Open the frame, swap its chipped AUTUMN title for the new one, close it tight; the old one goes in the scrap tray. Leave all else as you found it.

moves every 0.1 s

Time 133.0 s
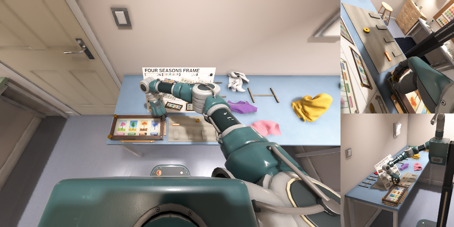C562 R486664336500600500550501413016t515532624i524562624m506564624r490543556l478542551e531586314 E500562

hold
Rt501519493i499493498
hold
R500499498
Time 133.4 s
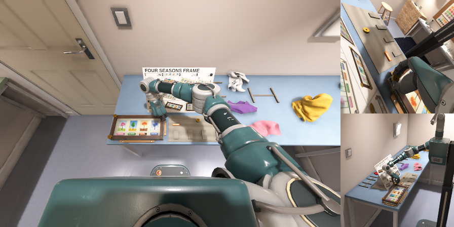C562 R486664336500600500549501413015t515532624i524562624m506564625r490543556l478542551e531586314 E500562

R500498498
R500497499t501518494i498494498
R500496499
R500495498t501516495
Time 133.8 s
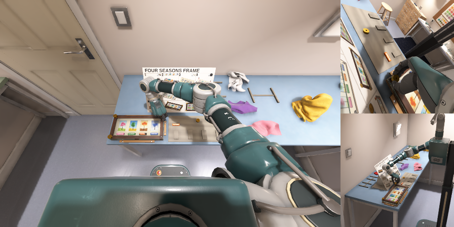C562 R486663336500600501549501413016t515532624i524562625m506564625r490543556l478542551e532585314 E500562

R500496499
hold
R499499499
R499499499
Rt501515495i499494498
Rm499491496
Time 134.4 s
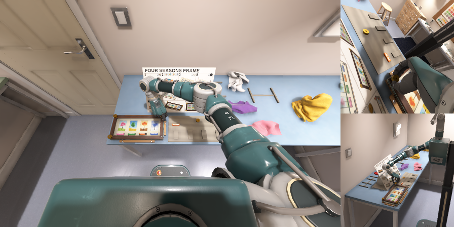C562 R486662336500600500549500413016t515532624i524562625m506564625r490543556l478542551e532585315 E500562

hold
R500499499t501514496i498495499
R501495499500501500500t501512496i498496499m500493497
R503492498500504500500t501511497i499496499
